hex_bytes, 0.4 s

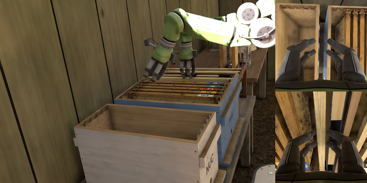R 217 461 1481, 0 100 0, 46 0 89, 28, tips 18 -23 147, 18 21 147, -18 21 147, -18 -21 147. L 18 340 1125, -44 87 23, 46 0 89, 30, tips 18 23 147, 18 -23 146, -18 -23 147, -18 23 146. Base. Camera 1276, -5 33 94, 99 13 0

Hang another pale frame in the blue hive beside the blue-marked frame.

7FC8A354480F81D800CBE800800800800800800800800800800800800800800800800800800C35800800800800800800800800800800800800800800800
